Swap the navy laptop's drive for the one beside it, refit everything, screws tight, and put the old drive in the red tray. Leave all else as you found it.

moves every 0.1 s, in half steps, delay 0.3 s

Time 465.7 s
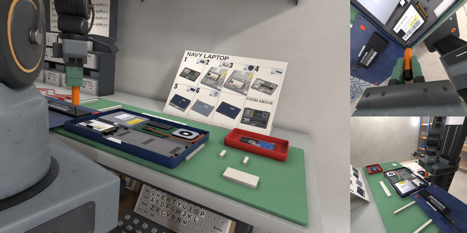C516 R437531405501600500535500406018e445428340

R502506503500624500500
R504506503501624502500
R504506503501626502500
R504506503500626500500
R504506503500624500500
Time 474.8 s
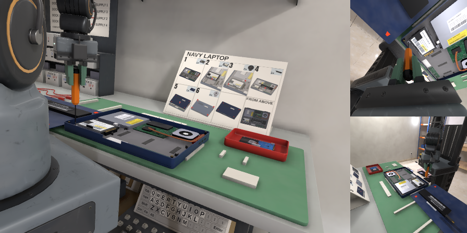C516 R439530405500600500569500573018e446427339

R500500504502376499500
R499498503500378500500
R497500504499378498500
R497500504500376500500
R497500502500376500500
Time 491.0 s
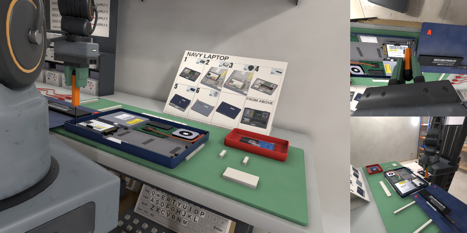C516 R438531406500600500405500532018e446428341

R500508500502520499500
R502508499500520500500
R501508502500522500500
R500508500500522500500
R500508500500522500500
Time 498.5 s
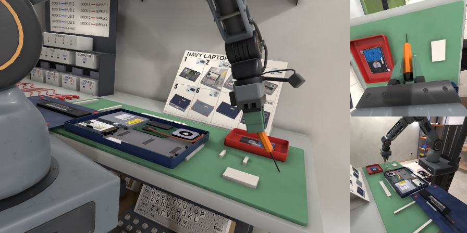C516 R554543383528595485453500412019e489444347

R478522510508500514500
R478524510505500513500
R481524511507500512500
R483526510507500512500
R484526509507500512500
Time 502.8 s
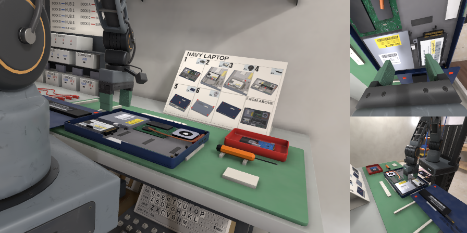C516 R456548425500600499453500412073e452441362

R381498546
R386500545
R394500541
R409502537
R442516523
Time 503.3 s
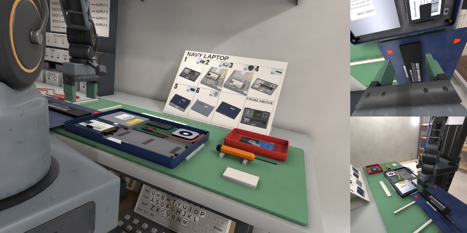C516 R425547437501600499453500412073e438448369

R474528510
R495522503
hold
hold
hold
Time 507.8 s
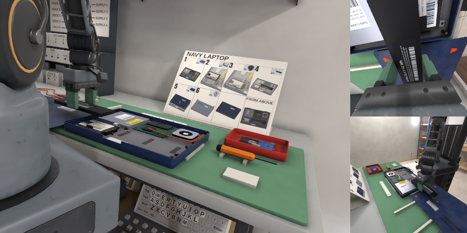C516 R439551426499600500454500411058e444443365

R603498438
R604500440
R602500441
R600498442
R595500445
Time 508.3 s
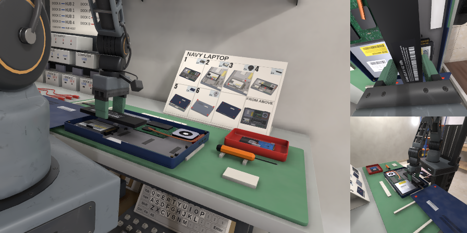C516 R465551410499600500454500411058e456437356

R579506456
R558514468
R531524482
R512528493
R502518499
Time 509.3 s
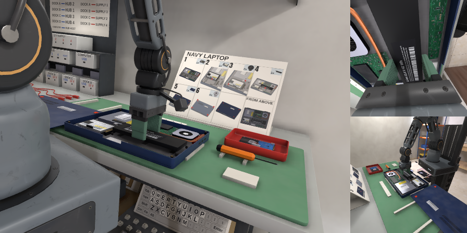C516 R488557396500600500454500411058e468437353

R500506500
R500504500
R500502500
R500504500
R500506500
hold
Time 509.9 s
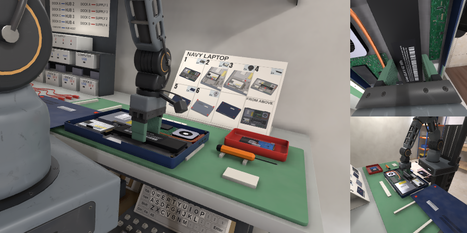C516 R488558396500600500454500411058e468438354

R500502500
hold
hold
R500502500
R500504500
hold
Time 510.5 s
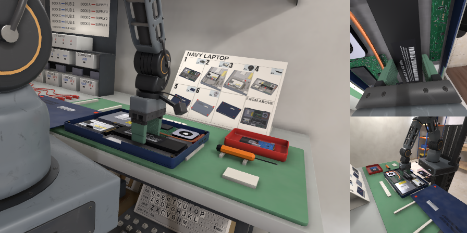C516 R488559396500600500454500411058e469438355

R500506500
R500508500
R500510500
R500512500
hold
R500514500
R500516500500500500500
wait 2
R500508500
R500500500
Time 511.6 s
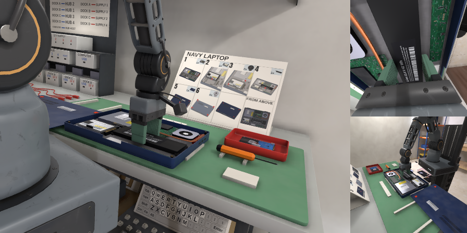C516 R488559396500600500454500411058e469438355

R500498500
R500496500
hold
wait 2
R500500500500500500510
hold
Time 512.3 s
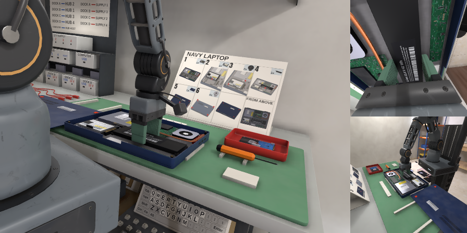C516 R488559396500600500454500411058e469438355

hold
hold
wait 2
R500472500
R500442500
R499426498
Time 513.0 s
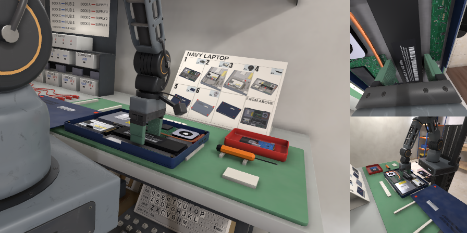C516 R488559396500600500454500411068e469438355

R499430498
R500456500
R501484502
hold
hold
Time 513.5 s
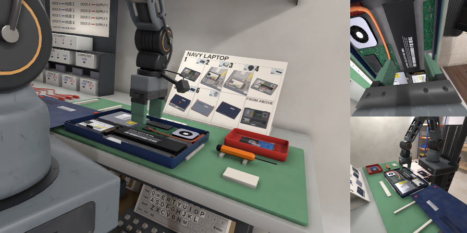C516 R488545396500600500454500411068e464432346

B499500500
B492500500
B480500500
R498498497 B465500500
B453500501
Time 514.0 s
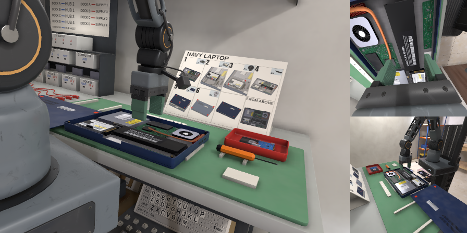C516 R488544396500600499454499411068e463431344

B444500501
B439500500
B438500500
B442500500
B450500500
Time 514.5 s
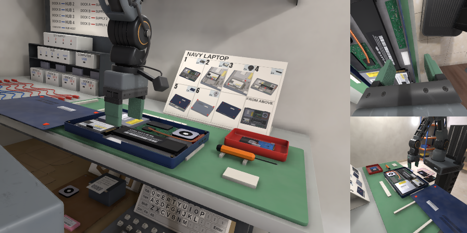C516 R472544376500600500454500411068e448431324

B462500500
B476500500
B490500500
hold
hold
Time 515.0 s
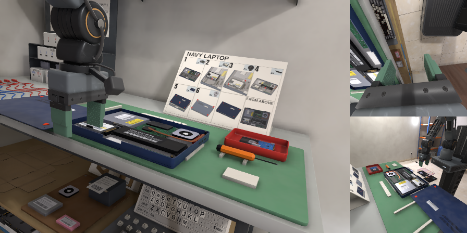C516 R458544357500600500454500411068e433431306

hold
R497498502502498499460
R482498521511492496460
R463494544525484491460
R445492562536478487500
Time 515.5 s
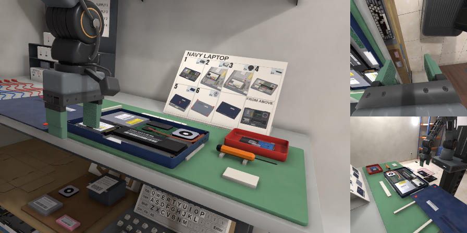C516 R457544358500600500454500411068e433431306

R439490571544476485460
R436488574548476487460
R432486575550476488500
R432486575551478490500
R430486576551478492500
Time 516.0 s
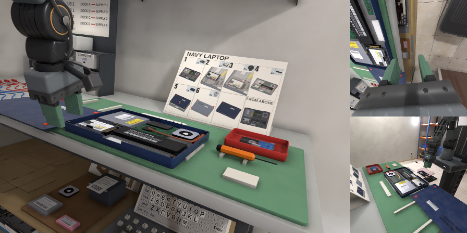C516 R444542373508594532473533410036e426430305

R426486573551480492500
R422488569552480494500
R420492563551480497500
R420498558550480500500
R418504550546488500500
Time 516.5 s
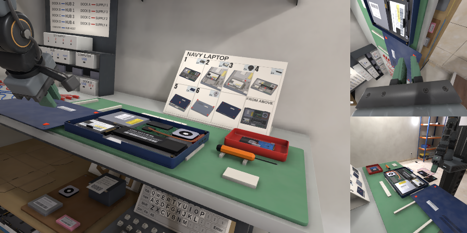C516 R426539393506570571493572431014e420432311

R414510543538498499500
R415514536531508499500
R416518531529514498500
R416522526527520499500
R420524524526524497500
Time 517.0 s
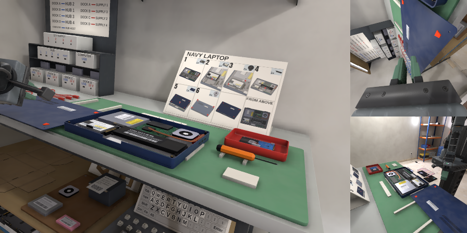C516 R404540406502539592498592461014e409443325

R425526521525528495500
R436530517527532494500
R457536510526536493500
R477542504523536492500
R493546499518530492500
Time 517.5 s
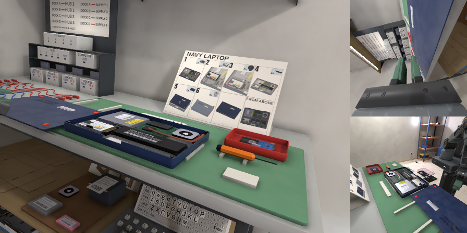C516 R385546412524515596496599485014e387461333

R501548497512522493500
R502544499
R502536499502504499500
R502520499
hold
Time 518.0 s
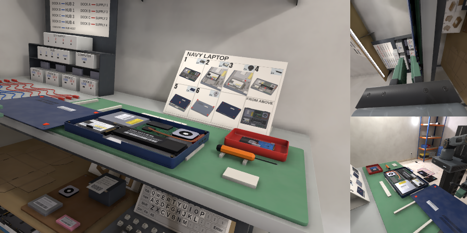C516 R382558413547500589500600500014e377481337

hold
hold
R509498516
R515498531
R519498535
R514500529
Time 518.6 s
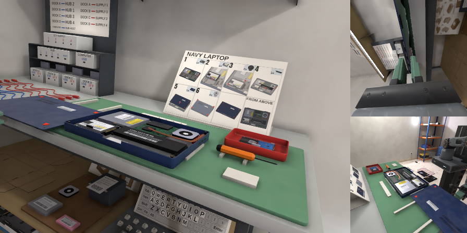C516 R382561412547500588500600500014e377484338

R509500516
R503500505
hold
R500498500501500502487
hold
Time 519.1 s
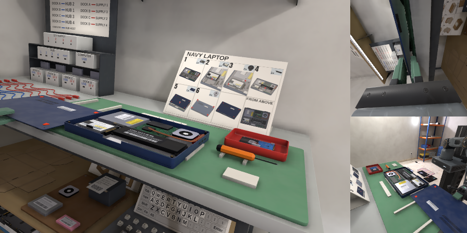C516 R385561419547500588500600500014e381486340

hold
hold
hold
hold
hold
hold
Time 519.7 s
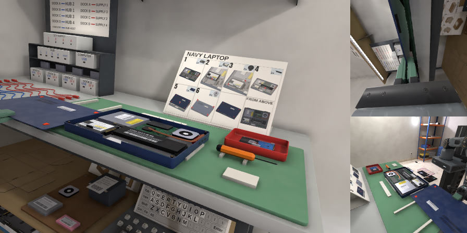C516 R385561420547500588500600500002e381486340

hold
hold
R500498500
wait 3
R500474500
R503450498
R525444488
R555456479
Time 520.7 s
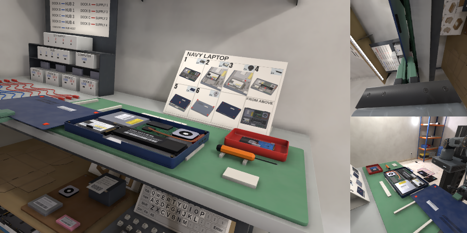C516 R385559420547501588500600500002e381484340

R586472470
R607486461
R617496455
R619496454
R619494454
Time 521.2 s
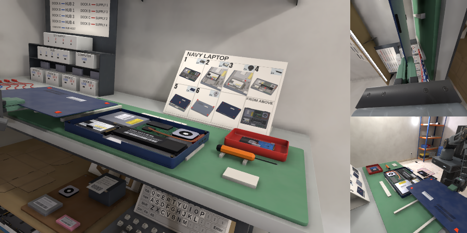C516 R402549413546501589499600500002e390470340

R619494454501502497500
R620496456
R620496456
R621496458
R620498461
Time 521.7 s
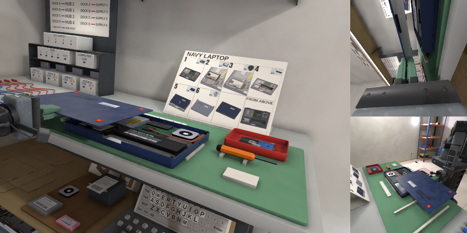C516 R433548401546501589500600499002e411464342

R616500465
R607500470
R586508477
R560516485
R530526492502502499500
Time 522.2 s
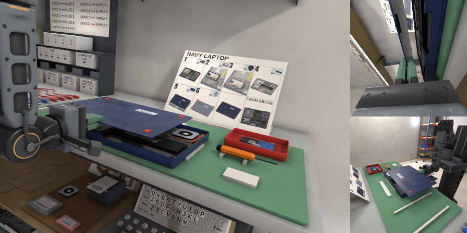C516 R460548392546501589500600499002e432463341

R510530497
R499522498
hold
R500498500
hold
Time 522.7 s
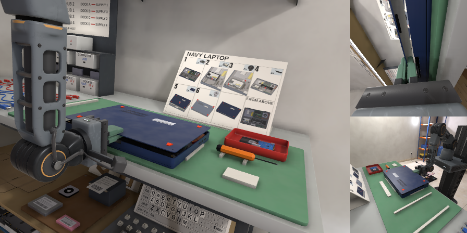C516 R471554389547500588500600500002e445469340

hold
R500500500
R500502500
R500502500502498499500
R500502500
R500504500502500499500
R500504500
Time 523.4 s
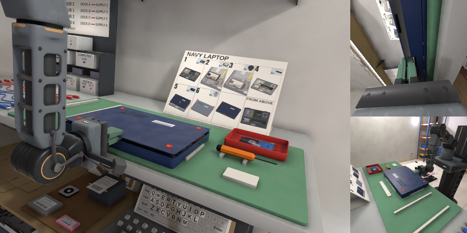C516 R471555389547500588500600500002e445470340

R500504500
hold
hold
R500500500
hold
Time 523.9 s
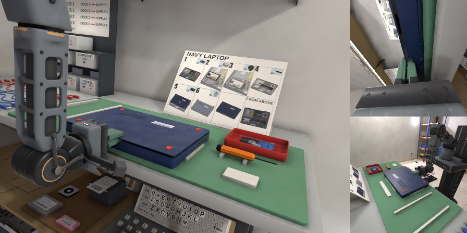C516 R471556389547500588500600500002e445471340

hold
hold
R500502500
hold
hold
R500496500500500500510
R500490500
R500488500
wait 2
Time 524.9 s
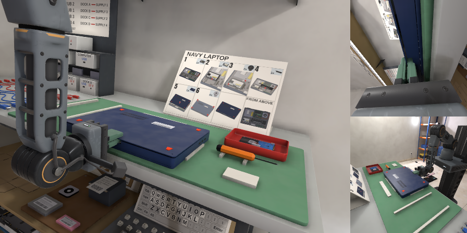C516 R471556389547501588499600500002e445470340

hold
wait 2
R498500497
R497500495
R495500491
R494500490
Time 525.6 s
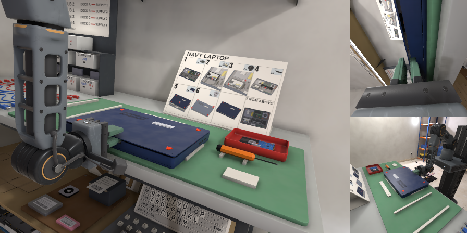C516 R471554389547500588500600500012e445470340

R493500488
R494500485
R492498482
R491498480
R490500483
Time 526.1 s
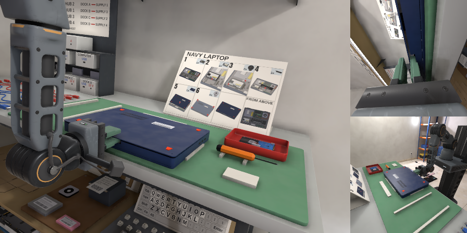C516 R469555386547500588500600500012e445470340

R491498484
R495490491
R498482497497500502500
R500480500484498509500
R500482500471496518500
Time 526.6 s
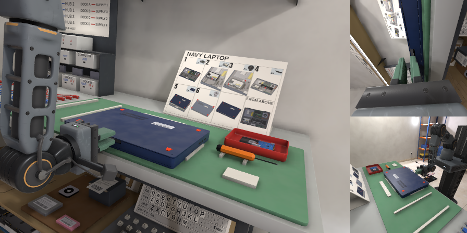C516 R467554382547500588500600500012e444469340

R500484500463494523500
R497484499461494524500
R494484497461496524500
R493484495459496525488
R492486493458496523500
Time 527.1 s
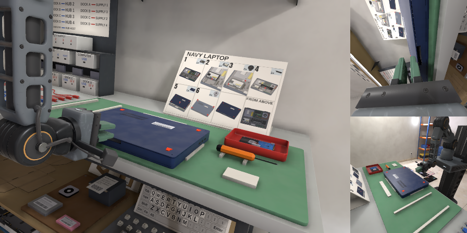C516 R467550382542525587487597479012e442451329

R488488491455498523500
R483490489455500523500
R479492487455500523500
R476496486455500523500
R473500485455500523500
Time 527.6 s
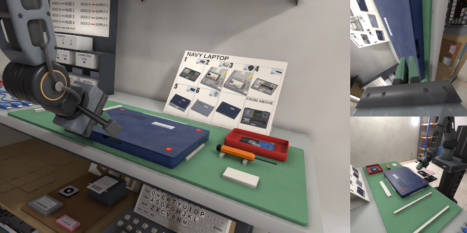C516 R464546380531563571469578445000e435436313

R473502485454500521500
R474502482453498519500
R474500482453498519500
R474502482455500518500
R478502485460500515500
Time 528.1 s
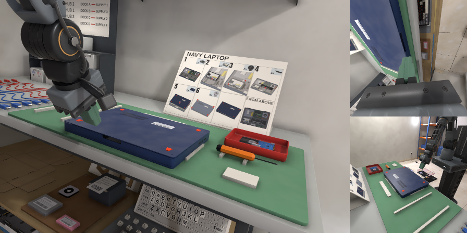C516 R458545376516590540457543421000e431432309

R482500487467500511500
R485500490475500509500
R491500491481500506500
R495500496489500504500
hold
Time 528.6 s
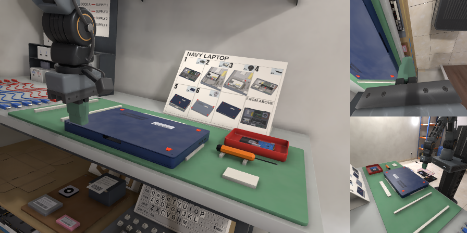C516 R452545372503600507454507412000e431435313

hold
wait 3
R500502500
hold
hold
hold
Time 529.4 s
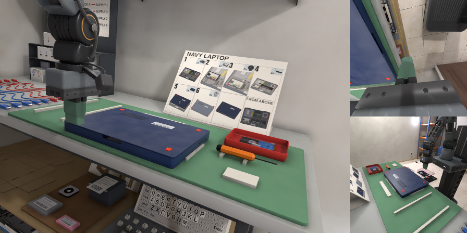C516 R451545372500600500453500412000e432436314

B503500500
B513500501
B528500501
B542500500
B552500500
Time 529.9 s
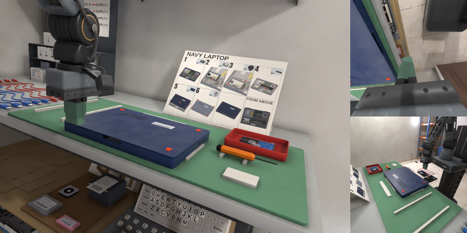C516 R452545373500600500454500411000e433436316

B558500500
B561500501
B560500501
B555500501
B546500501
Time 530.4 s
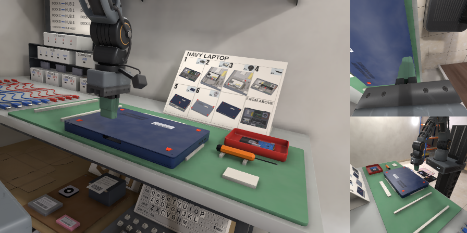C516 R469545395500600500454500411000e450436337

B533500501
B518500500
R499498498
hold
hold
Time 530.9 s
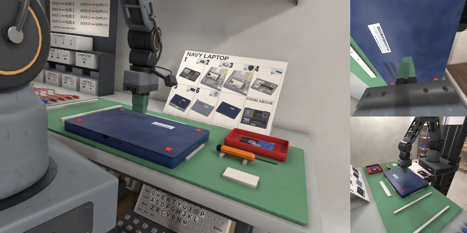C516 R482545411500600500454500411000e462436354

hold
R502518499
R502534499
R502542499
R502538499
